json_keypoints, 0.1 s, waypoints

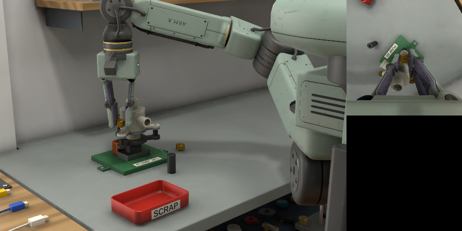R 729 50 121, 0 0 -100, 75 66 0, 20. Camera -213 703 444, 73 -63 -27, -65 -76 -1
{"arm": {"points": [729.7, 49.2, 241.3, 714.2, 36.4, 121.3, 744.4, 62.9, 121.3]}}

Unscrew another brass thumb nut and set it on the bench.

{"arm": {"points": [718.3, 59.2, 251.3, 705.8, 48.8, 131.3, 730.1, 70.1, 131.3]}}
